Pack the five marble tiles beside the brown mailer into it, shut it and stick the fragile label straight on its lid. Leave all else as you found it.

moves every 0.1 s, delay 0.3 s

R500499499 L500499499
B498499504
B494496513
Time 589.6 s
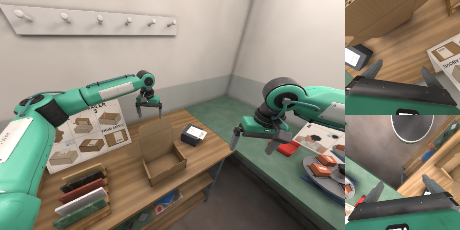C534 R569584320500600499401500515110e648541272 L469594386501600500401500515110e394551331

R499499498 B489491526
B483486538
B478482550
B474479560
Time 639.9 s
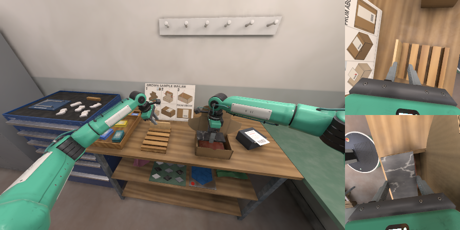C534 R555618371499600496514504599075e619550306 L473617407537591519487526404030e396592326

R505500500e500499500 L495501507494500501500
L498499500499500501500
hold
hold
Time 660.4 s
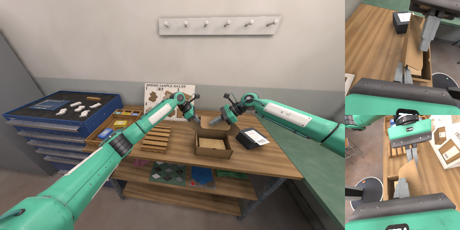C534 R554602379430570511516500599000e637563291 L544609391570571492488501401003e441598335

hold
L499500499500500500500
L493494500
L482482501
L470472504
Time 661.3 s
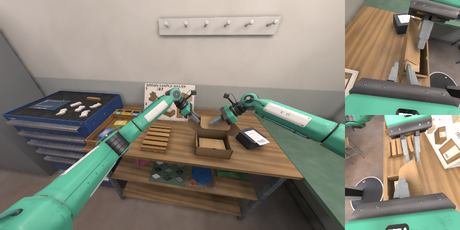C534 R554602379430570511516500599000e637563291 L538602393570571492488500401023e436596336

L493534516
L495537498500500500504
L495523484
L496509477501499500510
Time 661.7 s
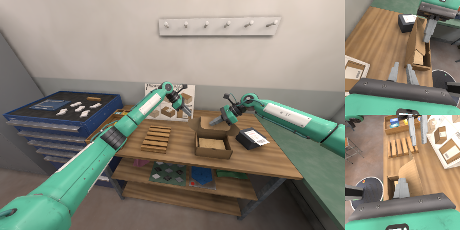C534 R554602380430570511516500599000e637564291 L528600403570571491487500401023e434591338

L500504475
L506502476500500500517
L511501479
L516498483499501500506e506500501
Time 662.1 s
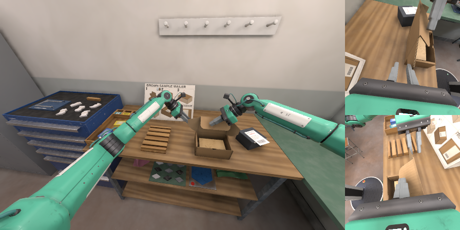C534 R554602379430570511516500599000e637564291 L526611399570571492488500401023e430599334

L520495488
R499493498 L517494493500500500500
R498481493 L510496497
R499468495 L503497499
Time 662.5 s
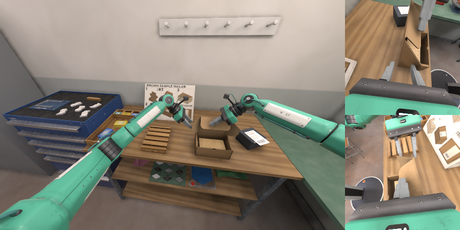C534 R554602379430571511516500599000e637564291 L531611390570571491488500401045e429602333

R501459503 L501498499
R513463505 L502498498500500499503
R533477501e505491494 L502498499
R548491496e513498484 L503497498500500500500
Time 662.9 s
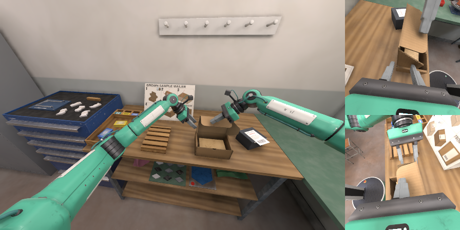C534 R554595378430571511516500599000e638561290 L535610389570571491488500401045e431601334

R553496494e513500484 L504497498
R553499494500500500510 L503498499
R551501495500500500506 L501500499
R547507501500500500516 L501498499
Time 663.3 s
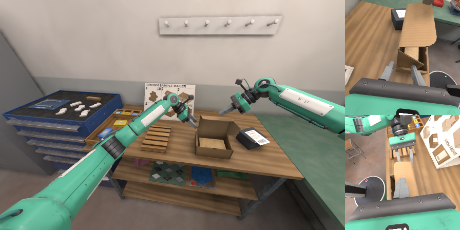C534 R566584379430571511516500599000e641556287 L536609389570571491488500401048e433601334

R543518508 L502498499
R536529513500500499520 L502499500
R527537515 L502499500
R514542511 L502499499
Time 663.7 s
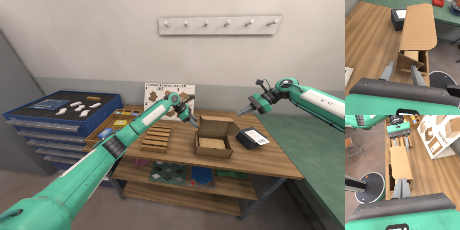C534 R588585378430570511516500599011e645557281 L537608389570571491488500401048e433600334

R500546504500500500500e493518509 L502499498
R489536497500500500509 L502499498
R482518491 L502498498
R477503490501500499506 L501499499
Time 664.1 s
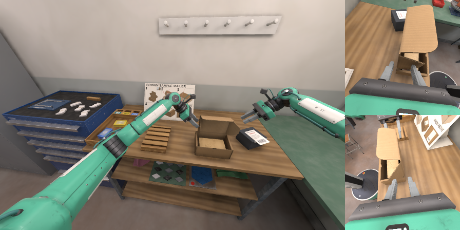C534 R600600384430570511516500599031e643564284 L538608389570571491488500401048e434600334

R475495494 L501499499
R475492500500500500505 L501499499500499500503
R475492505
R481494505 L500499500
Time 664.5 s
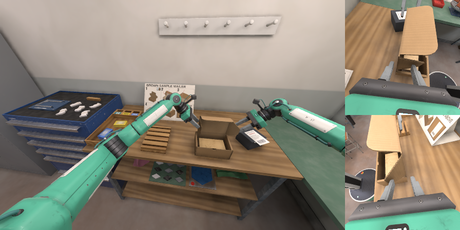C534 R594611382430571511515500599046e644568282 L539609389570571491487500401048e435600334

hold
R497498499
hold
hold
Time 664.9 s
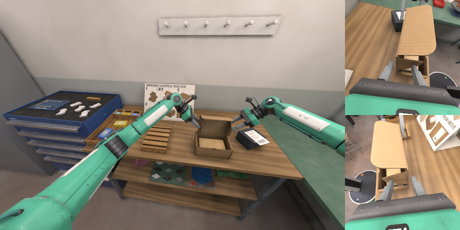C534 R585609383430571511515500599051e642567285 L540609389570571491488500401051e436600334

hold
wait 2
R493496498502500500497 L503496493506501499494
R488494496504499499492 L507494488512501498490
R489497490506499499500 L505495485516501497500
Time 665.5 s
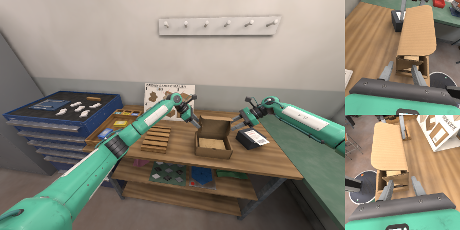C534 R584609383430571511515500599051e642567285 L540609389570571491488500401051e436600334

R493501486508500499496 L500498483517500497496
R497504484509501499500 L498502484517500497500
R497504486510500498496 L498503485517500497496
R497504488510500499500 L498505487517501497500
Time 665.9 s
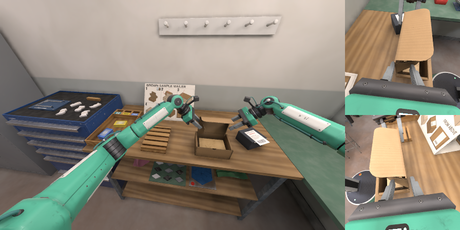C534 R581608381430571514514495599043e643567283 L542608385571570501487514402042e432602333

R496505489510500499500e508503486 L498506488517501498500
R497505490509500499500e507502487 L498508489517500498500
R497505490509500498500e507503487 L499508489517500497500e486513489
R497506490510500499500e506506487 L499509489517500497497
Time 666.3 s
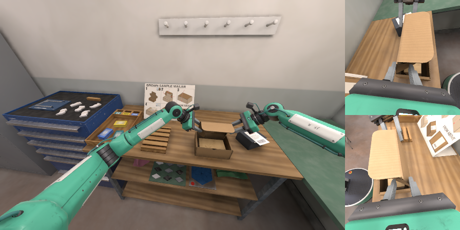C534 R580610376432569523514481597035e649569274 L541609380574565518488539409035e424608329

R497506491510500499497e506504487 L499510490517501498500
R498507491509500499500e505505488 L498511489517501498500
R500504492507500499496 L499510490516500498500
R514499492 L499507493510500499500
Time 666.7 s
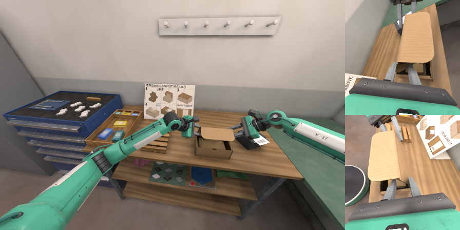C534 R580613372433567533513467594035e653570267 L541612376576556534490561421033e418614325

R526493494500501498481
R522481503495503494500
R505474511490505491500
R481479511487505488500
